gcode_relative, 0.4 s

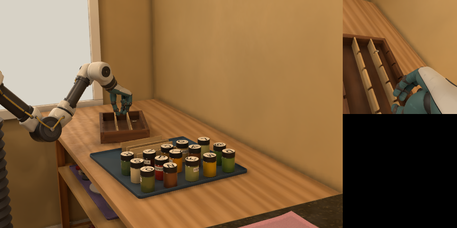R 595 -326 115, 3 0 -100, 100 -9 3, 12, tips 14 33 124, 23 60 125, 6 60 125, -10 40 66, -21 39 60. Base. Camera -819 -1698 637, 76 59 -26, 61 -79 -1

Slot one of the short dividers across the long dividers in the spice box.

G91 G1 X-30.7 Y-46.7 Z1.0 A-0.5 B-0.7 C21.5 S12.2
